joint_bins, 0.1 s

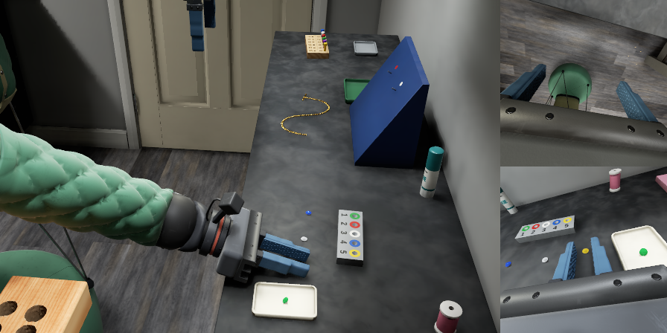R joints -65 130 29 116 -11 -56 131, 838 -358 13, 95 0 -31, 0 -100 0, 24. L joints 81 24 -62 113 91 -115 88, 641 -22 246, 0 0 -100, 0 -100 0, 110. Torso joints 557. Camera 829 -963 590, -9 83 -56, 99 11 0

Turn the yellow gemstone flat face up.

128 128 128 128 128 128 128 48 128 128 128 128 128 128 128 255 128
